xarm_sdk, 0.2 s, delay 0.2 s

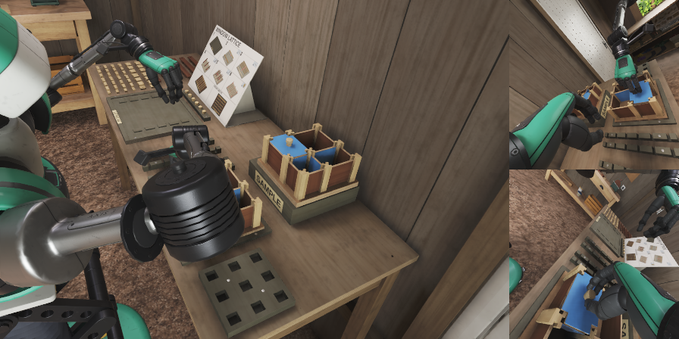R 398 37 128, 13 1 -99, 4 100 2, 13, tips 16 31 125, 24 60 126, 6 59 125, -10 42 59, -22 41 54. L 442 252 248, 17 -29 -94, -45 82 -34, 18, tips 15 -30 124, 24 -63 125, 7 -63 125, -10 -40 66, -22 -39 60. Base. Camera 190 -638 703, 42 67 -61, 87 -48 6
right.set_servo_cartesian([398.3, 36.7, 127.8, 178.9, 7.3, 177.8])
right.set_gripper_position(114)
right.move_thumb(15.6, 31.3, 124.6)
right.move_index(24.2, 59.7, 125.5)
right.move_middle(6.3, 58.7, 125.5)
right.move_ring(-10.1, 42.1, 59.5)
right.move_little(-21.5, 40.7, 54.0)
left.set_servo_cartesian([441.5, 252.0, 248.5, -160.1, 0.7, -151.0])
left.set_gripper_position(160)
left.move_thumb(15.1, -30.3, 124.4)
left.move_index(23.7, -63.3, 125.5)
left.move_middle(6.7, -63.5, 125.5)
left.move_ring(-10.1, -40.0, 65.8)
left.move_little(-21.6, -39.4, 59.6)
base.move(0.0, 0.0, 0.0)

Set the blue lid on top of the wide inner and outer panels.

right.set_servo_cartesian([401.7, 36.1, 121.8, 175.7, 2.8, 177.5])
right.set_gripper_position(0)
right.move_thumb(16.0, 37.5, 123.5)
right.move_index(22.8, 54.2, 123.9)
right.move_middle(6.3, 57.7, 124.8)
right.move_ring(-10.2, 42.1, 59.1)
right.move_little(-20.9, 40.8, 54.5)
left.set_servo_cartesian([441.4, 251.9, 248.7, -160.1, 0.7, -151.0])
left.set_gripper_position(158)
left.move_thumb(14.7, -30.8, 124.5)
left.move_index(23.6, -62.7, 125.5)
left.move_middle(6.7, -63.2, 125.5)
left.move_ring(-10.2, -40.0, 66.0)
left.move_little(-21.4, -39.1, 59.5)
